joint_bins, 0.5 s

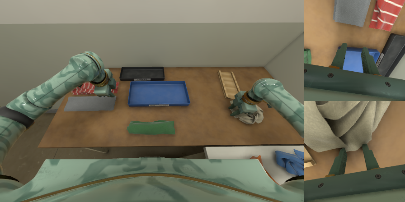R joints 17 60 -16 96 94 -107 -34, 404 -469 13, -1 -1 -100, -99 16 0, 36. L joints 54 43 -51 122 98 -129 17, 455 203 131, 26 0 -97, 97 1 26, 33. Torso joints 324. Base. Head 0 58. Camera 140 1 545, 53 0 -85, 0 -100 0

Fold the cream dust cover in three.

129 133 129 131 135 125 113 84 128 128 128 128 128 128 128 76 128 128 128 128 128 128
